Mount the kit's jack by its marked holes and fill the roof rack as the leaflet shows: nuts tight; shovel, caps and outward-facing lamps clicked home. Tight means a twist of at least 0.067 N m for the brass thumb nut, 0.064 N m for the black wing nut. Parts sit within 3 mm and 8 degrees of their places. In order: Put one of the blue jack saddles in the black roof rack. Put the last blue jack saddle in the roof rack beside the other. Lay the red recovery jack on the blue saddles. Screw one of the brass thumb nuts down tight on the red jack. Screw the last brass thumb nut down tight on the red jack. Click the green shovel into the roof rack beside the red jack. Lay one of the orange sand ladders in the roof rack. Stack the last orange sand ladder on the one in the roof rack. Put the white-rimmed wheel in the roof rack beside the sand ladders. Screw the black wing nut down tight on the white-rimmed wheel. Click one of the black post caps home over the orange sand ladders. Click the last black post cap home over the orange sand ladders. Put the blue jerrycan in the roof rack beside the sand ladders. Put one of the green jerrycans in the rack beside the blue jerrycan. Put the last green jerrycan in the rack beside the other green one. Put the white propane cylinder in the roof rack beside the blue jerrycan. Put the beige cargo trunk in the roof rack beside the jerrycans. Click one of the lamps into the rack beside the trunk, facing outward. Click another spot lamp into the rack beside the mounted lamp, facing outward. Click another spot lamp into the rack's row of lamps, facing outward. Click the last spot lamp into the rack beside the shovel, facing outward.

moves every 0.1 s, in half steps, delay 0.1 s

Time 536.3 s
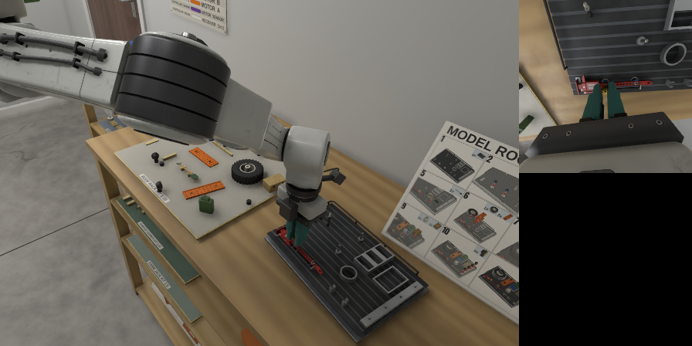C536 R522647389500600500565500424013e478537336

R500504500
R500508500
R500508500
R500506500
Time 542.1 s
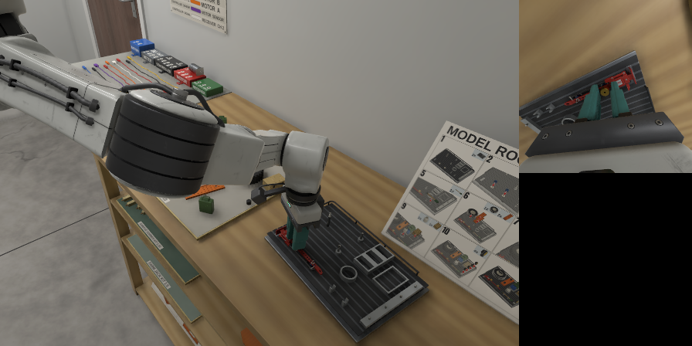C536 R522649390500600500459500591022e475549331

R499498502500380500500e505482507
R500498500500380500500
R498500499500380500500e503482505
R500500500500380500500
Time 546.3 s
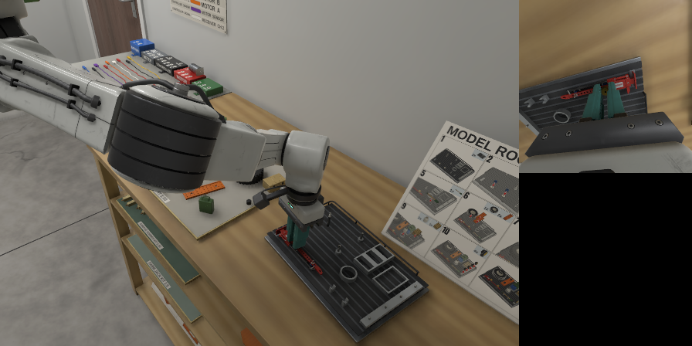C536 R522649390500600500462500592013e475548331

R499500502500622500500e492522491
R499500502500622500500e495516496
R499500502501620498500
R499500502501620498500e494520492
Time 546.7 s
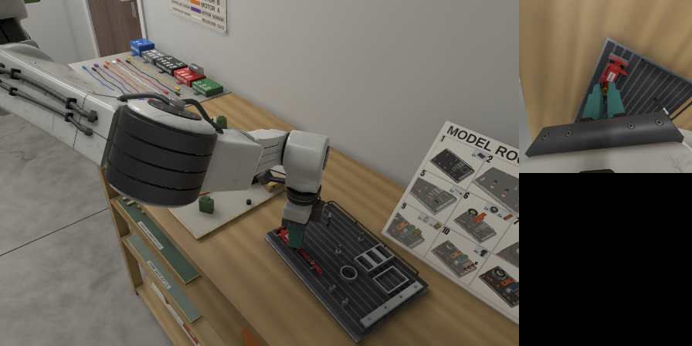C536 R522649390500600499546501589013e474552330

R499500502500620500500
R499500502500618500510e494522495
R499500502501598498509
R499500502501570498500
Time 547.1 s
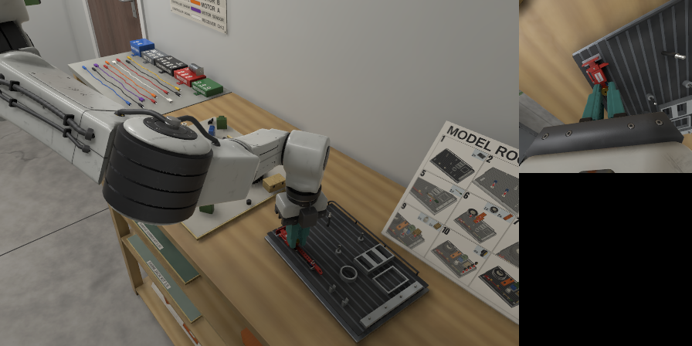C536 R522649390500600499597500523013e473556329

R499500502500538500500
hold
hold
hold
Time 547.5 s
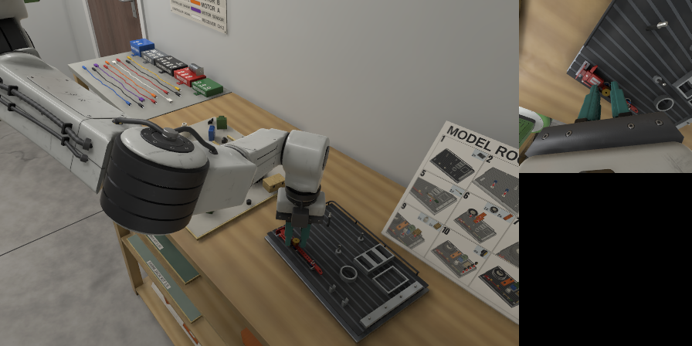C536 R522649390500600499599500490022e472559328

hold
hold
R500500500500462500500e505488504
R500500500502422501500
R500498500502396501500e508478507
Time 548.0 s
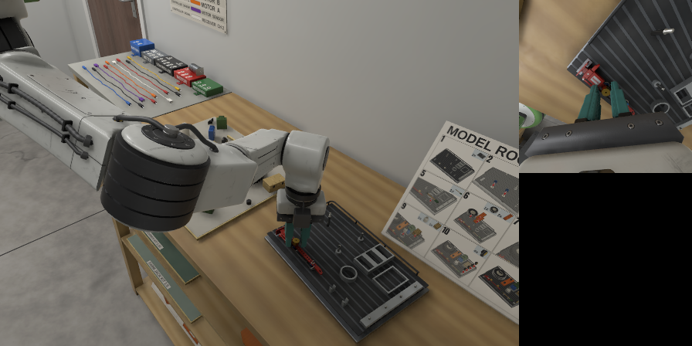C536 R522649390500600499600500508022e472558328

R498500499500386500500
R500498500500382500500e508476507
R500500500500380500500
R500498500500380500500e506480505
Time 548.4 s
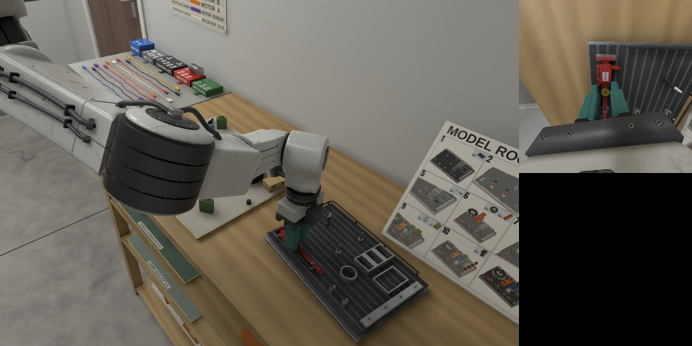C536 R522649390500600499562500579022e473554329

R500498500500380500500e508474509
R500498500500380500500
R501498498500380500500
R498502499499380502500e506488505
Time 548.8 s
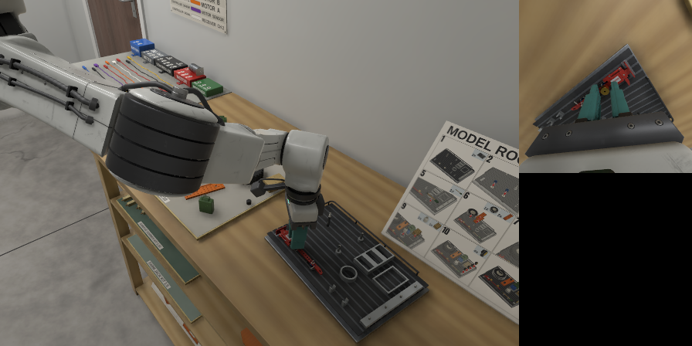C536 R522649390501600500479500598022e475549331

R500500500499380502500
R499500502500380500500
R500496500500380500500
R498498499500380500500e508480512
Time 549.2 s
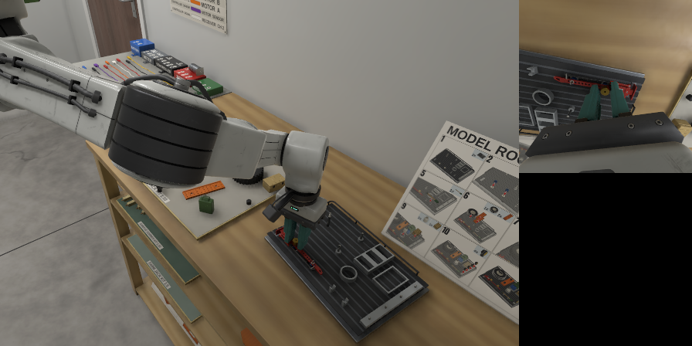C536 R522649390501600500412501547022e476547332

R500500500500380500500
R500500500500380500500e506480511
R500500500499380502500
R500498500499380502500
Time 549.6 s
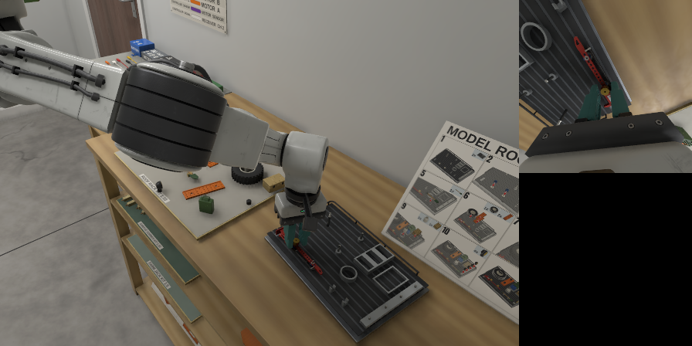C536 R522649390500600500407500463022e477543334

R500498500500380500500e503494505
R500498500500380500500
R500500500500380500500e505488510
R500500500502380501500
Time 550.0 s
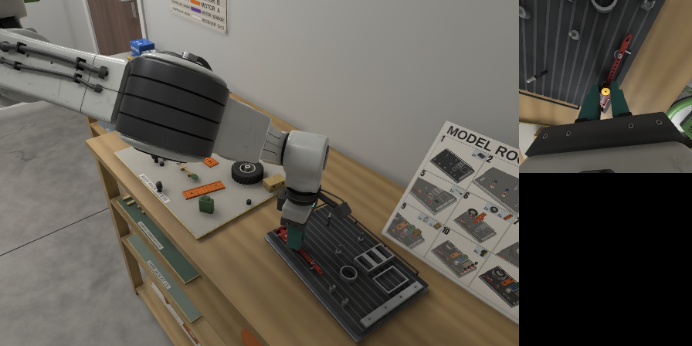C536 R522649390500600500469500405022e477541335

R498500499500380500500e502490504
R500498500500380500500
R500498500500384500478
R500500500500404500500e503496505
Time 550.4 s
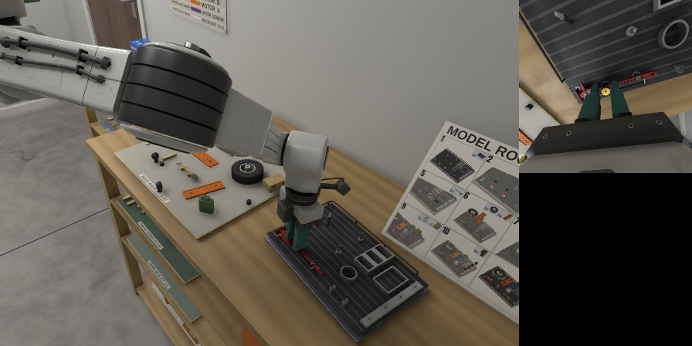C536 R522649390500600500553500415022e478539336

R500500500500430500500
R499498502500462500500
R498500499
hold
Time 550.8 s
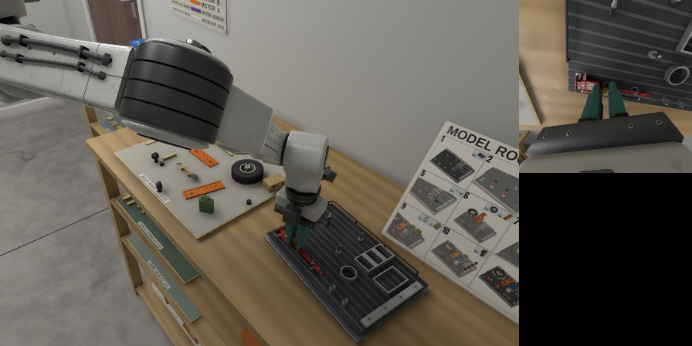C536 R522649390500600500583499445014e478539337

hold
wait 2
R497500500502538501500
R497500500502578501500e500500500
R497500500500604500500
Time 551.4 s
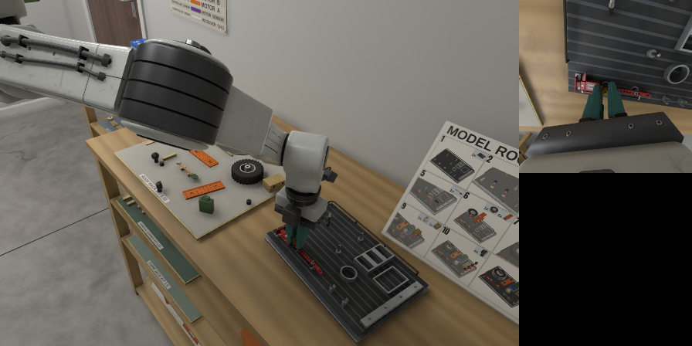C536 R522649390500600500578500437014e478539336

R497500500499616502500
R499500502500620500500e498510496
R499500502500622500500
R500500500500622500500e497504495
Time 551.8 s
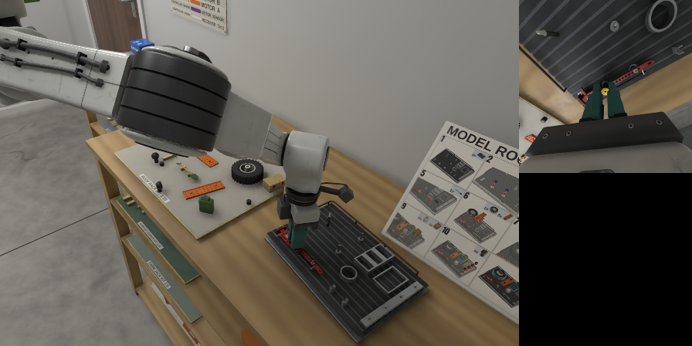C536 R522649390500600500509500400013e478540336

R500500500500620500500
R500500500500620500500
R499500502500620500500e497508495
R499500502500620500500
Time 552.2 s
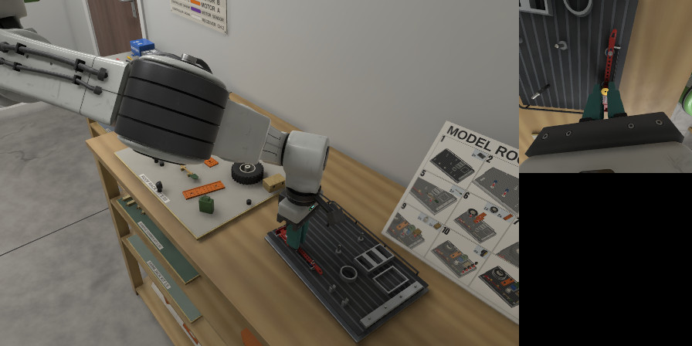C536 R522649390500600500429500429013e477542334

R500500500500620500500
R500500500500620500500e497510495
R500500500500620500500
R499500502500620500500
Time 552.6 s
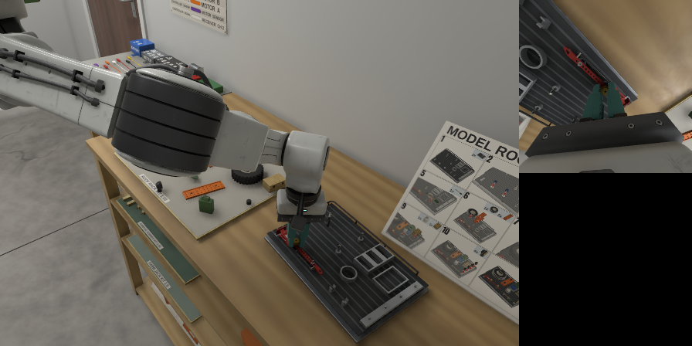C536 R522649390500600500400500509013e476544333

R497500500501620498500e495514493
R497500500501620498500
R497500500500620500500e495516493
R497500500500620500500
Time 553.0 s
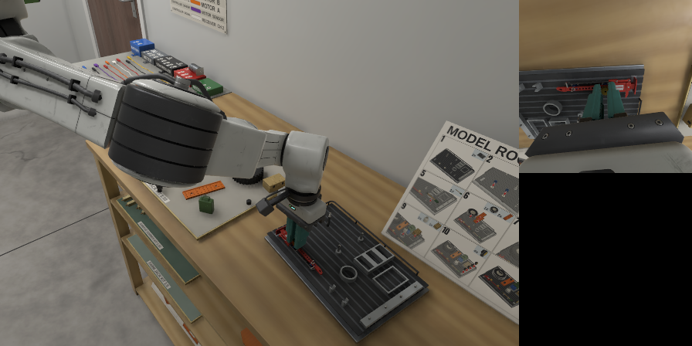C536 R522649390501600500443500582013e475547332

R497500500500620500500e498514496
R497500500502620501500
R497500500502620501500
R499500502500620500500e495516496
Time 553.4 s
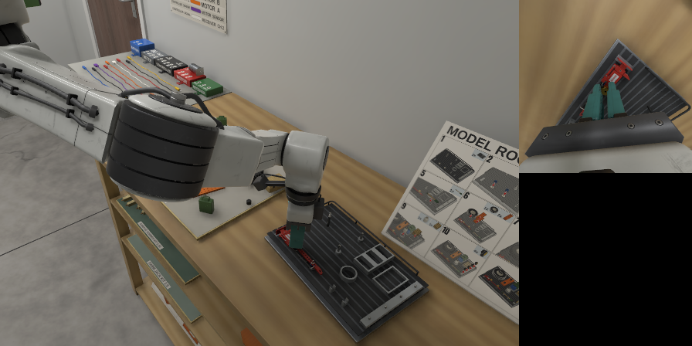C536 R522649390500600499526500597013e474551330

R499500502500620500500
R499500502500618500500e492518493
R499500502501614498510
R499500502501596498509e494520495
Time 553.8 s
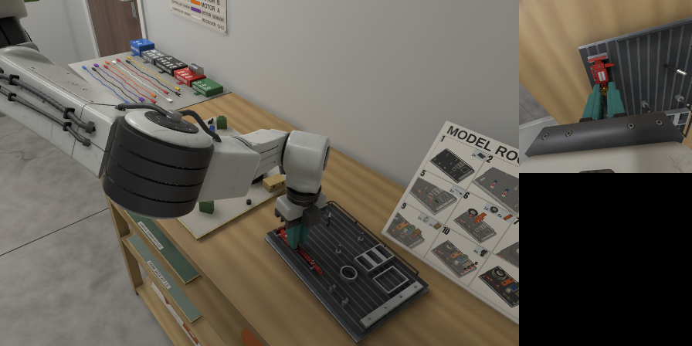C536 R522649390500600499590500543013e473555329

R499500502500570500500
R499500502500538500500
hold
hold
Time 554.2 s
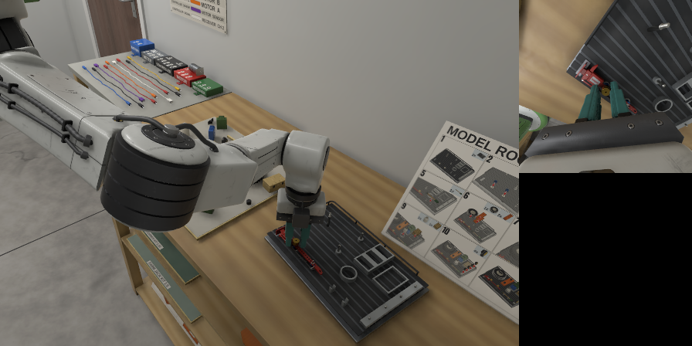C536 R522649390500600499600500491022e472558328

hold
hold
hold
R500500500500462500500
R500500500500422500500e508484507
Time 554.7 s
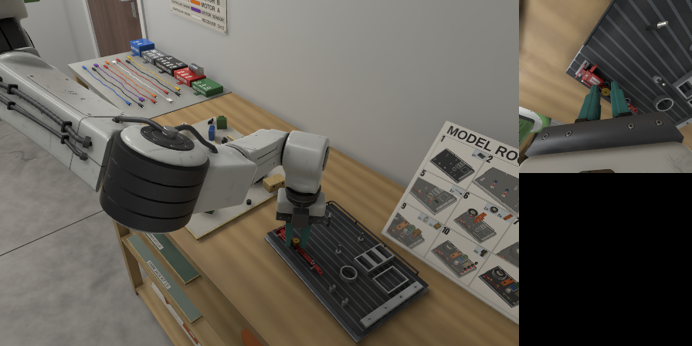C536 R522649390500600499600500493022e472558328

R500498500502396501500
R500498500502386501500e509474508
R500498500500382500500
R499500502500380500500e508478509
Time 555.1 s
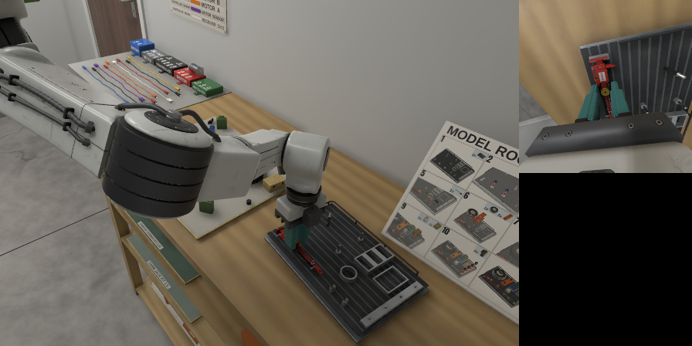C536 R522649390500600500577500564022e473554329

R498500499500380500500
R501500498500380500500
R498502499500380500500e508482507
R500498500500380500500
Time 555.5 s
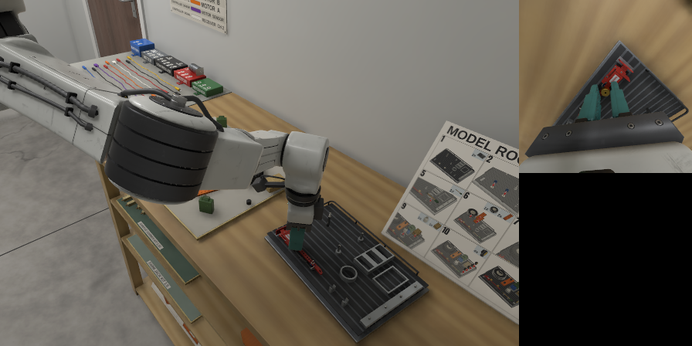C536 R522650390500600500500500600022e474551330

R500496500500380500500e506482505
R500496500500380500500
R500500500500380500500
R500502500500380500500e508482512
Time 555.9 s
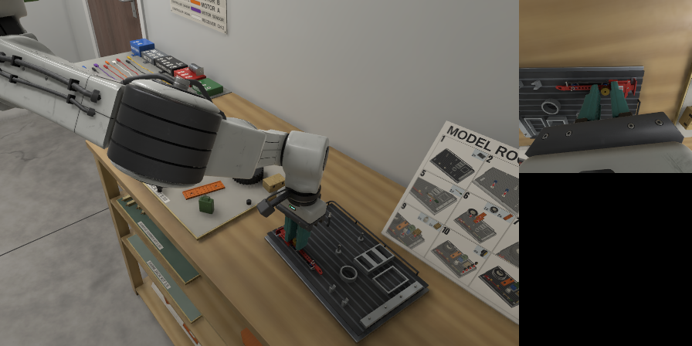C536 R522649390500600500424500565022e475547332

R500498500500380500500
R500498500500380500500
R500498500500380500500e503492505
R500500500500380500500
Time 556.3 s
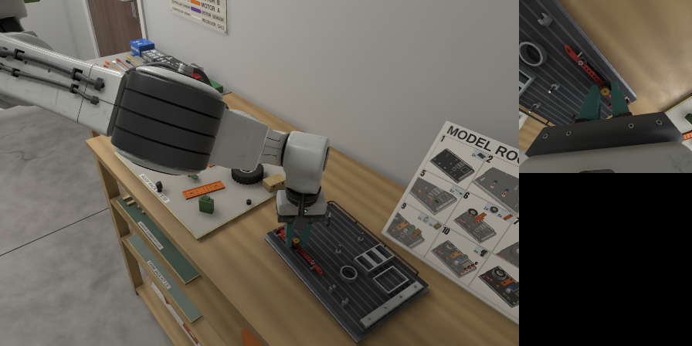C536 R522649390500600501401500483022e476544333

R499500502500380500500e506486511
R498500499500380500500
R500498500500380500500
R500500500500382500500e502490504
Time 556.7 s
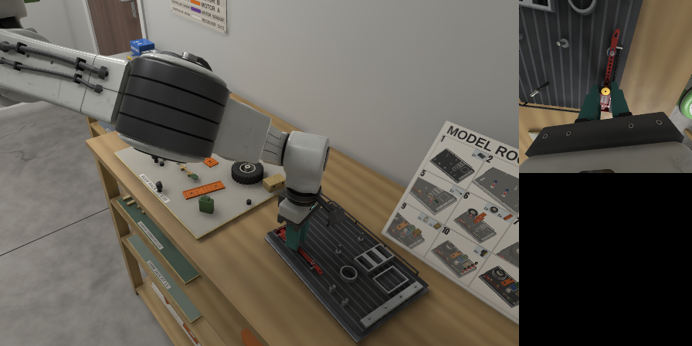C536 R522649390500600500450500414022e477542335

R500498500500380500500
R500498500500380500500e505488510
R500500500500380500500
R500500500500384500478e502492504
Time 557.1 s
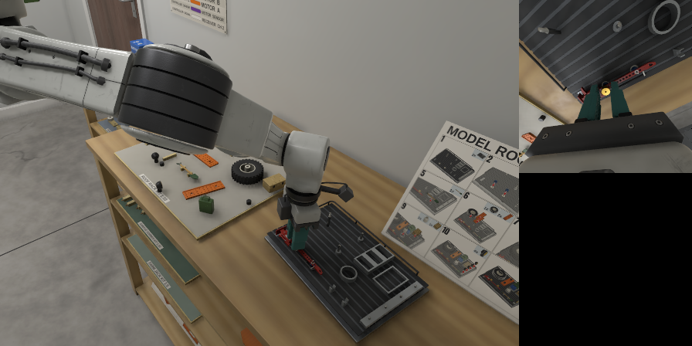C536 R522649390500600500533500406022e478540336

R498500499500404500500
R500498500500430500500
R500500500500462500500
hold
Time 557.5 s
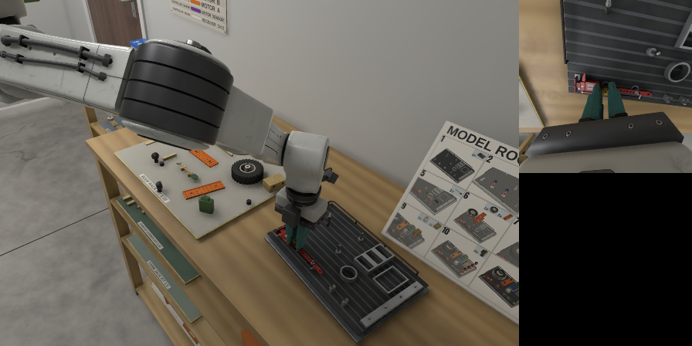C536 R522649390500600500582500443014e478539337

hold
hold
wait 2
R499500502500538500500e500500500
R499500502500578500500
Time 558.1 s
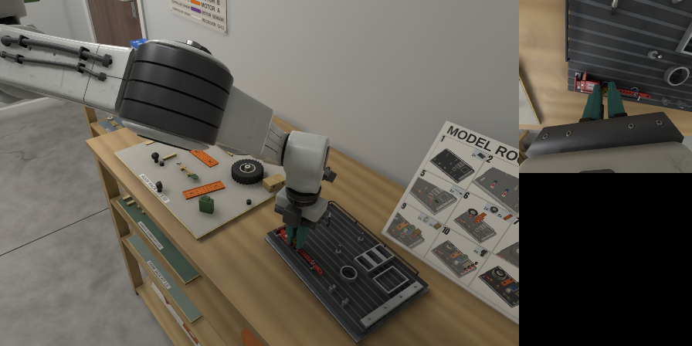C536 R522649390500600500583500445013e478539337

R497500500500604500500e497504495
R497500500500616500500e497504495
R497500500500620500500e497504495
R499500502500620500500
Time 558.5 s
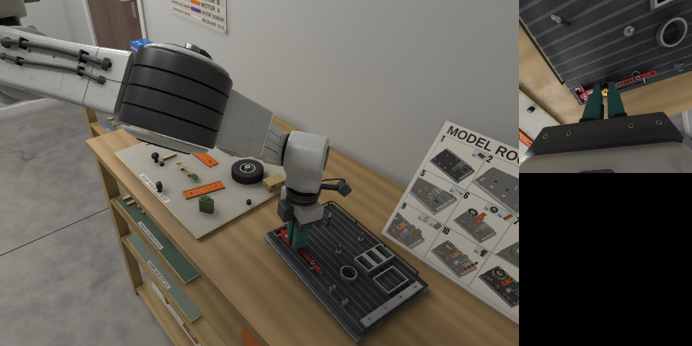C536 R522649390500600500530500405013e478540336

R499500502500620500500e497506495
R499500502500620500500
R499500502500620500500e497506495
R499500502501622498500
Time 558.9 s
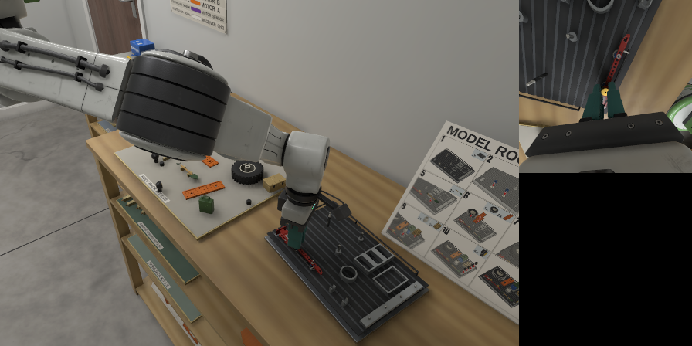C536 R522649390500600500447500416013e477542335

R499500502501622498500e497508495
R499500502500620500500
R499500502500620500500
R499500502500620500500e497512495
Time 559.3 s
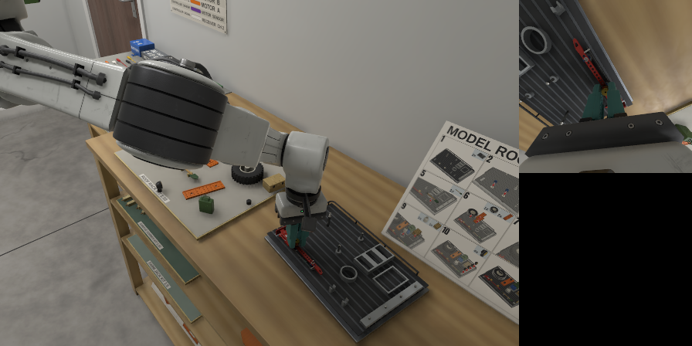C536 R522649390500600500401500487013e477543334

R499500502501620498500
R499500502501620498500
R499500502501620498500e495516490
R499500502502620501500
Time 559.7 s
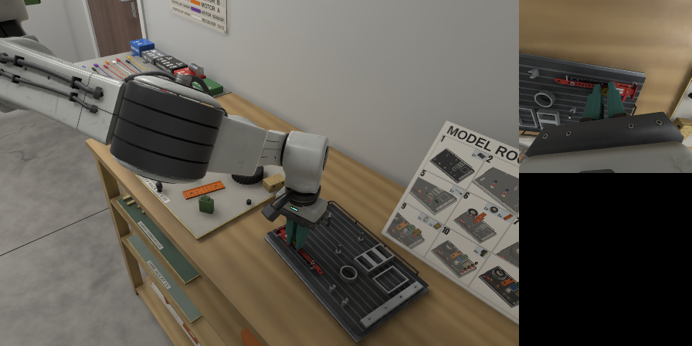C536 R522649390500600499426501568013e476547332

R499500502502620501500e494516492
R499500502501620498500
R499500502501620498500e494514492
R499500502500620500500
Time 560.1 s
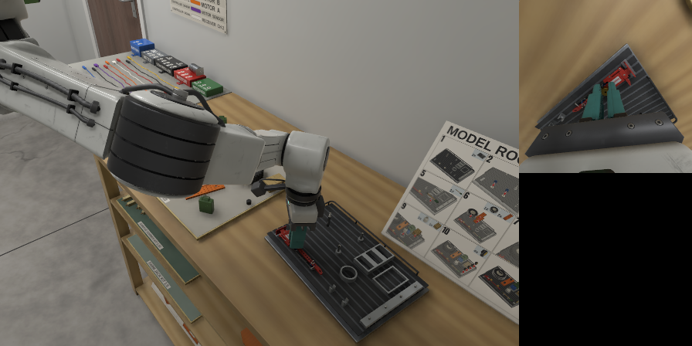C536 R522649390500600499504501600013e475550331

R499500502500620500500e495520496
R499500502500620500500
R499500502501620498500e494522495
R499500502501616498510
